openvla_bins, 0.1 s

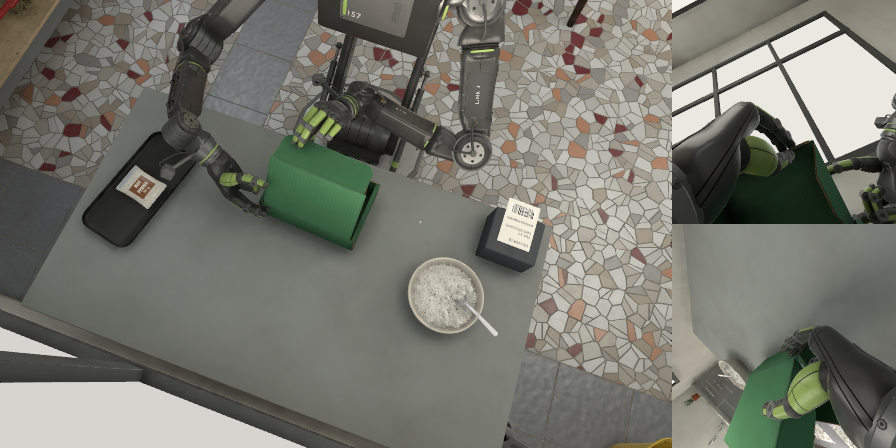R -164 -58 1079, 92 36 -14, -11 58 81, 77, tips 15 1 125, 24 93 125, 7 93 125, -10 40 66, -21 39 60. L -76 -174 1028, -60 79 -14, 1 18 98, 0, tips 14 -40 124, 23 -52 124, 7 -55 125, -10 -43 56, -22 -42 51. Base. Camera 1134, 4 -31 -95

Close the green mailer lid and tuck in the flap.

128 127 128 125 126 126 206 128 128 128 128 128 128 128 128 128 128 128 128 128 128 128 128 128 129 128 129 128 0 127 135 130 129 125 129 129 123 130 128 128 128 128 128 128 128 128 128
